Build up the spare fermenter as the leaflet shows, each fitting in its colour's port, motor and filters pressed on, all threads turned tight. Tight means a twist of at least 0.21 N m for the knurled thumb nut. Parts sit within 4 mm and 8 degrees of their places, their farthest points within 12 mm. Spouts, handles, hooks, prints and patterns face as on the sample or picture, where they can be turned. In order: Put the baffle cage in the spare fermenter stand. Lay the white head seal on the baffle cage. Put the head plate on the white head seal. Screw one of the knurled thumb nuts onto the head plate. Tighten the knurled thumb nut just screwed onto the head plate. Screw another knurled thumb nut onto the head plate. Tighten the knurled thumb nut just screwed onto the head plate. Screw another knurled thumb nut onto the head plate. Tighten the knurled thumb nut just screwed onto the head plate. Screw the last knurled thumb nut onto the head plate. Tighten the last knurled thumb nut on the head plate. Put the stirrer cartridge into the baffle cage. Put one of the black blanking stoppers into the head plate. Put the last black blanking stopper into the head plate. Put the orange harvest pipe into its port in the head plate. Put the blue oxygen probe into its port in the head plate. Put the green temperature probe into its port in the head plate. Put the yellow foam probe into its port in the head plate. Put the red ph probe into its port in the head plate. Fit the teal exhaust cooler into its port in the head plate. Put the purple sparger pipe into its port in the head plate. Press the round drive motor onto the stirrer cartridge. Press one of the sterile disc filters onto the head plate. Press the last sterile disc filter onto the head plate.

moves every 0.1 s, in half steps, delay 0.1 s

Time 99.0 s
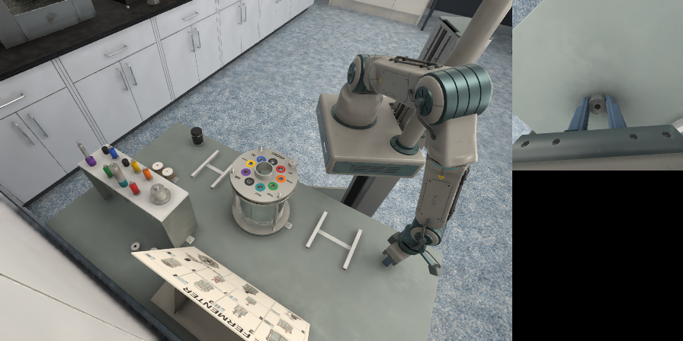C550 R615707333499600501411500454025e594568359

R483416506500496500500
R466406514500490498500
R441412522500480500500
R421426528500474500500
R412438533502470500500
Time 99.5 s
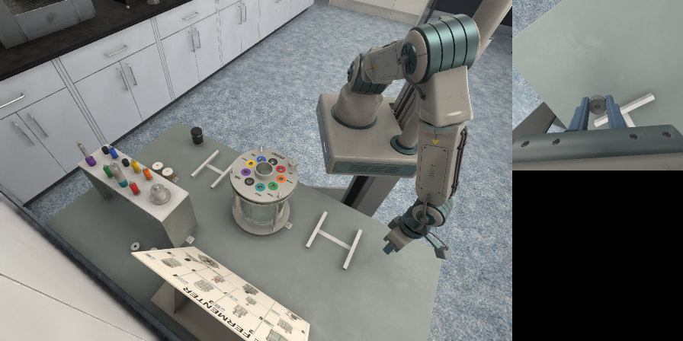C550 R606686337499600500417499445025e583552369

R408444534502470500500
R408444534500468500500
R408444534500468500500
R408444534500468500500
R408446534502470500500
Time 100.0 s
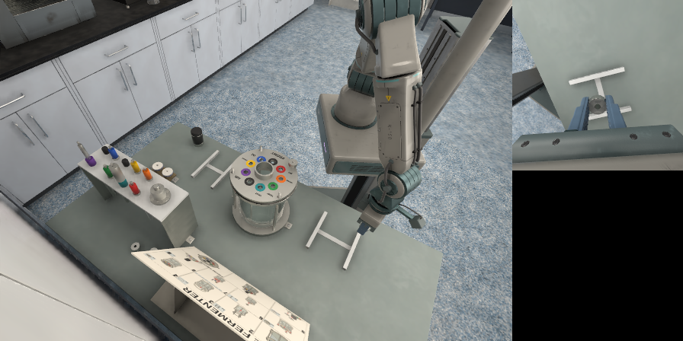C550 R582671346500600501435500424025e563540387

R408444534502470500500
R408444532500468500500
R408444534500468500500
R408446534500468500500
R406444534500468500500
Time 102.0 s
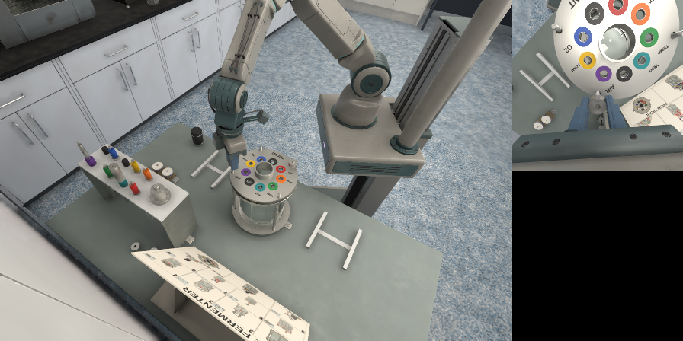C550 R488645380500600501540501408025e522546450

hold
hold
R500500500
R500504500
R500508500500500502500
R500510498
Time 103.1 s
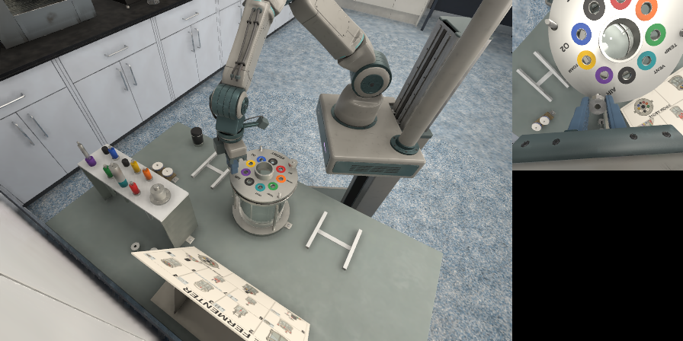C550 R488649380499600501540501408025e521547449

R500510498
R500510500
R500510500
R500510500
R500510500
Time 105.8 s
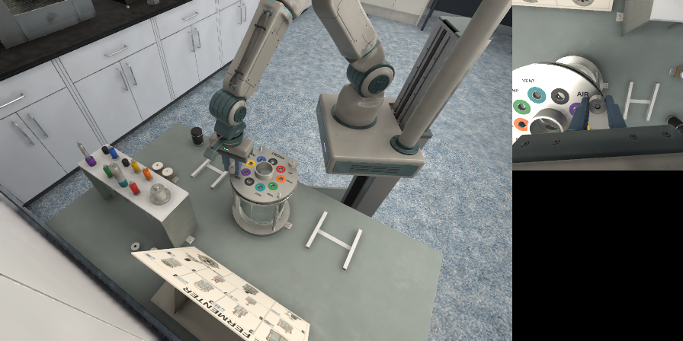C550 R488652380501600502413500549025e534536427

R502500498498610500500
R502500498498610500500
R502500498498610500500
R502500498498610500500
R502500498498610500500
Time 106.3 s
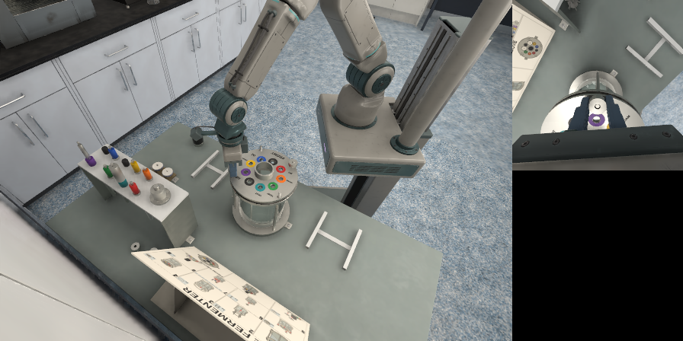C550 R488652380501600500495500600025e539534420

R502500498498610500500
R500500498498610500500
R500500498498610500500
R500500498500610500500
R500500498500610500500
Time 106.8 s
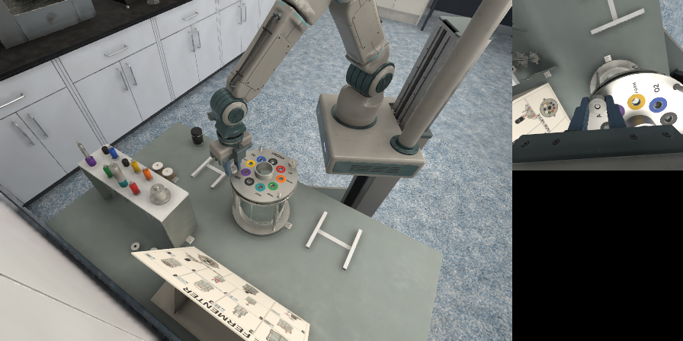C550 R488652380501600499581500559025e544534412

R500500498500594502500
R500498500500520500500
R500498500502438500512
R500496500502394500500
R502498502500386500500
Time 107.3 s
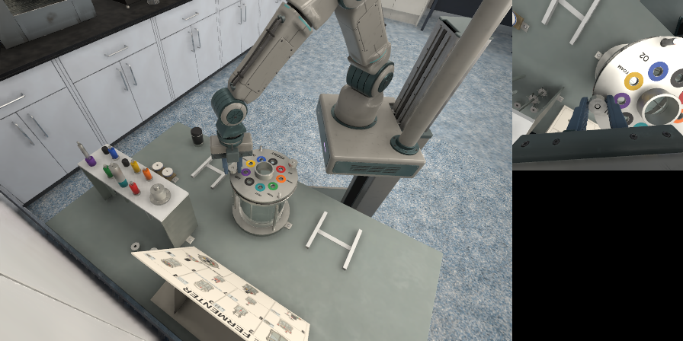C550 R488652380500600500597500524038e546534409

R500500502500386500500
R500500502500386500500
R500500500500386500500
R500500500500386500500
R500500500500386500500
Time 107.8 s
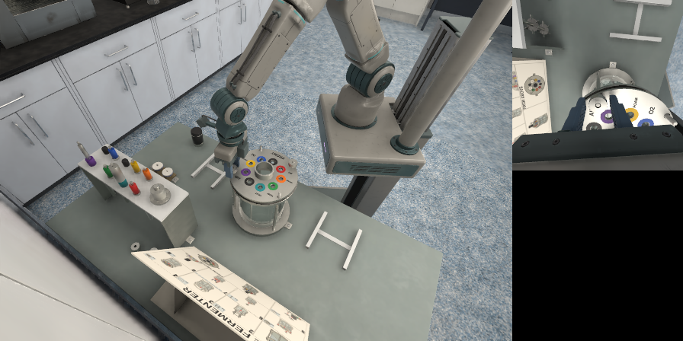C550 R488651380500600500529500596037e541534417

R500500500500386500500
R500500500500386500500
R500500502502386500500e476508536
R500500502502388500500
R500500500500388500500
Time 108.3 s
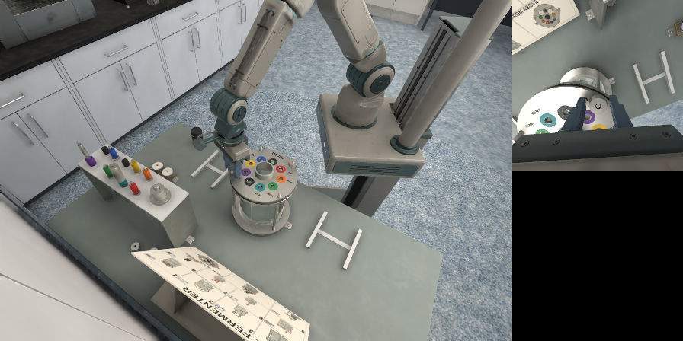C550 R488652380500600501432500574037e536535425

R500500500500386500500
R502500500500386500500
R502500500500386500500
R500500500500386500500
R500500502500386500500
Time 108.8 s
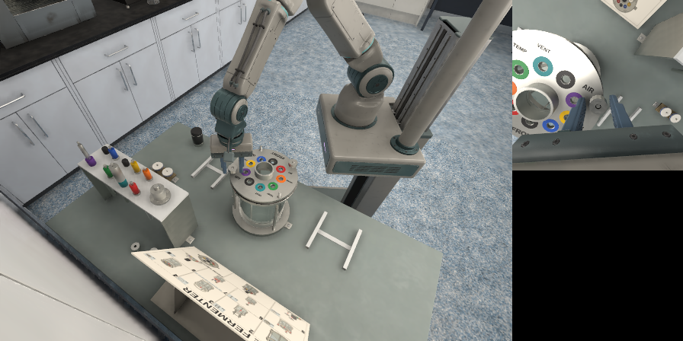C550 R488652380500600501402500480037e530538434

R500500500500388500500
R500500500500388500500
R500500500500386500500
R500500500500386500500
R500500500500386500500
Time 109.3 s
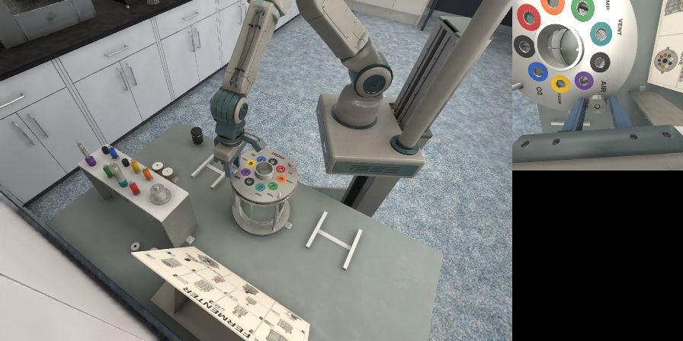C550 R488652380500600501467501406037e524543442

R500500500500386500500e474532535
R500500500500386500500
R500500502500388500500
R500500500500394500500
R500500500500432500500
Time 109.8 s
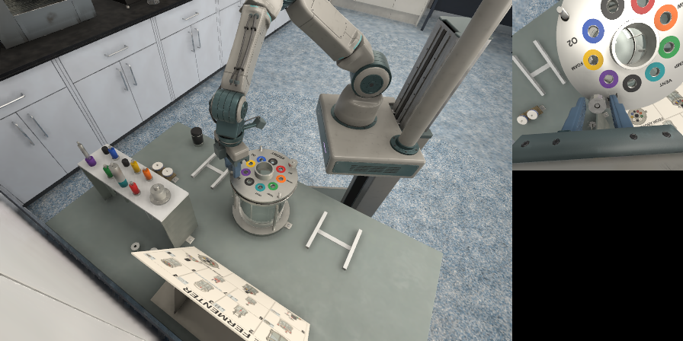C550 R488652380500600501564501423037e518551450

R500502500500474500500
hold
hold
R500498500500546500483
R500498500500590500500
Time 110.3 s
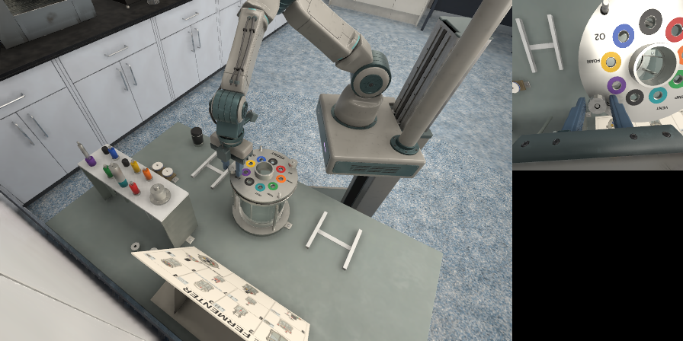C550 R488652380500600501584501445037e516553452

R500498500500612500500
R502498500500614500500e521472474
R502498500500614500493
R502498500500612500504
R502498500500612500500
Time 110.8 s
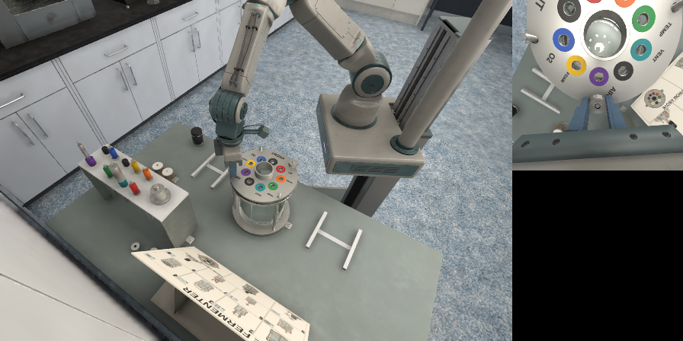C550 R488652380500600501507501400025e521546446

R502498500500612500500
R502498500500614500500
R502498500500614500500
R502498500500612500500
R502498500500612500500
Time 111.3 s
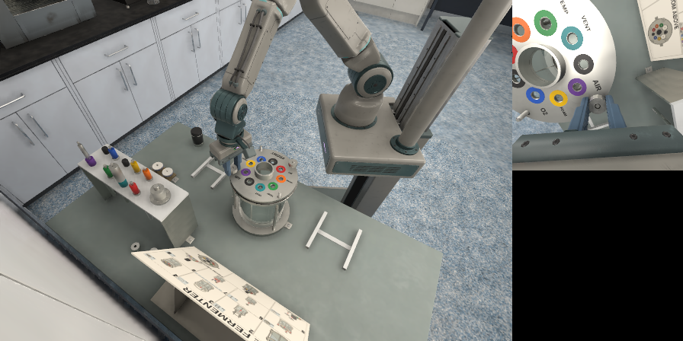C550 R488652380500600501418501442025e527540437

R502498500500612500500
R502498500500612500500
R500498500500612500500
R500498498500614500500
R500498498500614500500
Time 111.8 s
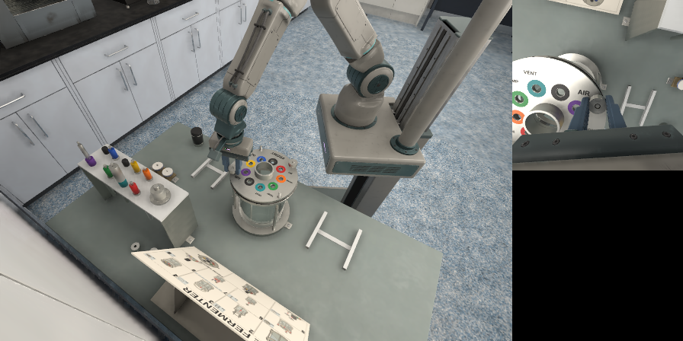C550 R488652380501600501408500539025e533536428

R500498498500612500500
R500498500500612500500
R500498500500612500500
R500498500500612500500
R500498500500612500500e517496476
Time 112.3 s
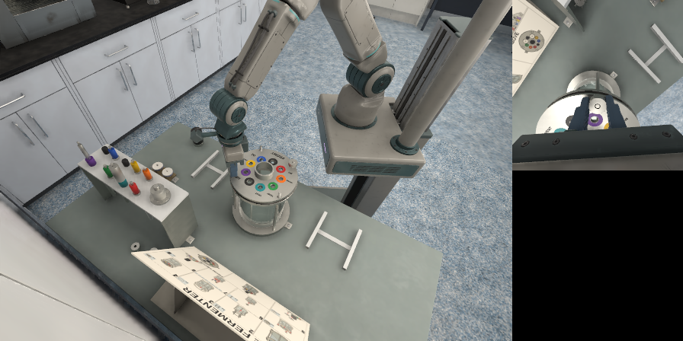C550 R488652380501600501485500599025e539534420

R500498500500614500500
R500498500500614500500
R500498500500612500500
R500498500500612500500
R500498500500612500500
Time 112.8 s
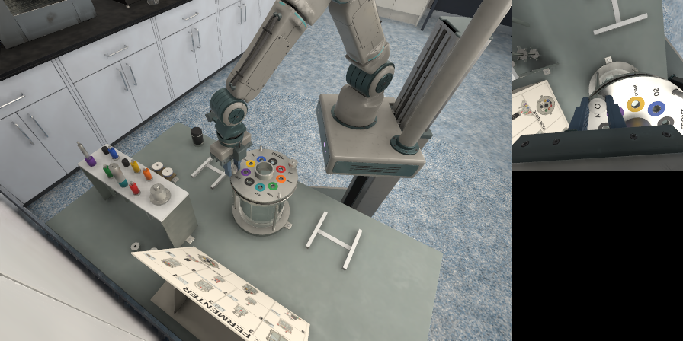C550 R488652380501600500577499564025e544534413

R500498500500598500500
R502498500500522500500
R502498500500440500512
R502498500500394500500
R500498500500384500500
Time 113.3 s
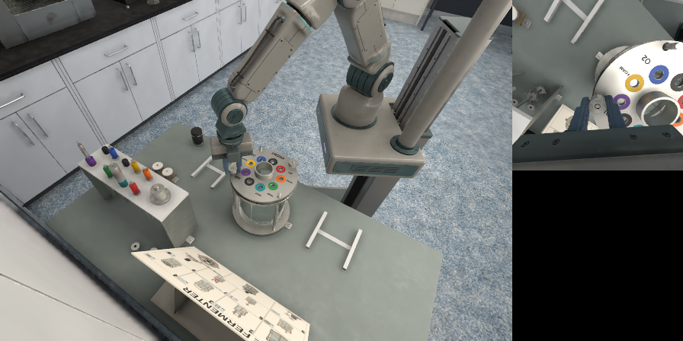C550 R488652380500600500596500529031e546534409

R500500500500384500500
R500502500500386500500
R502502500500386500500
R500500502500386500500
R500500502500388500500
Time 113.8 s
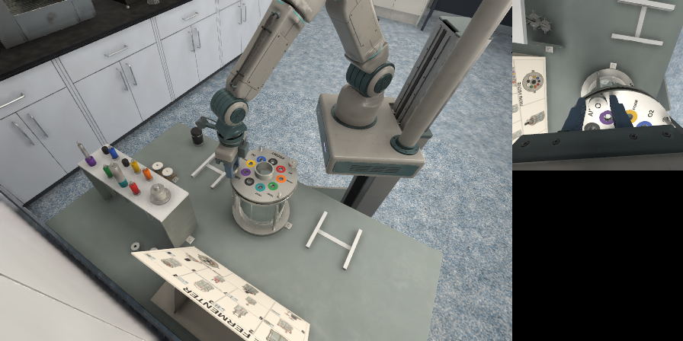C550 R488652380500600500523500597037e541534417

R500500500500388500500
R500500500502386500500e476508536
R500500500502386500500
R500500502500386500500
R500500500500386500500
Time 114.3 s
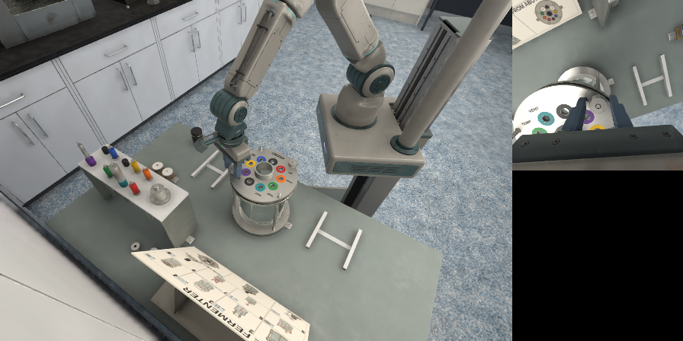C550 R488652380500600501429499570037e535536426

R500498500500386500500
R500500500500388500500
R500500500500388500500
R500500500500386500500
R500500500500386500500
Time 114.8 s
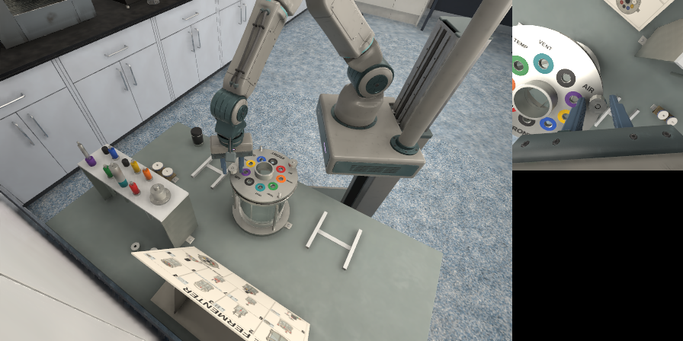C550 R488652380500600501403500475037e530539434

R500500500500386500500
R500500502500386500500
R500500500500386500500
R500500500500388500500
R500500500500388500500
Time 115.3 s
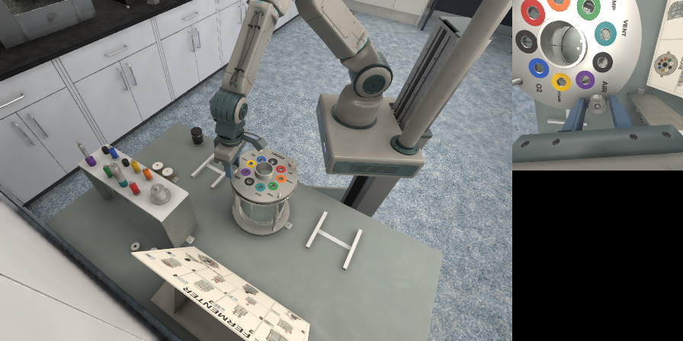C550 R488652380500600501472501404037e523544443

R500500500500386500500
R500500500500386500500e474534533
R500500500500386500500
R500500500500394500500
R500500500500432500500
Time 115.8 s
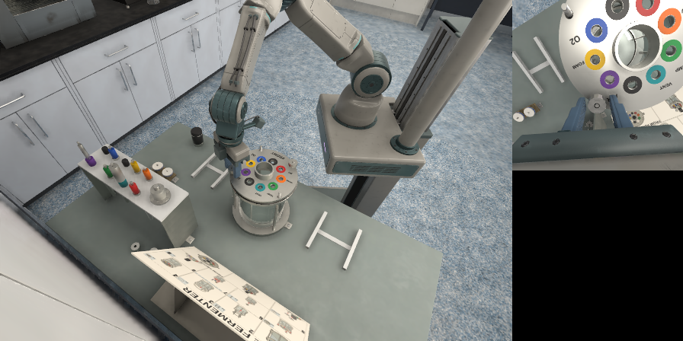C550 R488652380500600501568501426037e517552451

R500500500500474500500
R502500500
hold
R500500500500508500483
R500500500500546500500
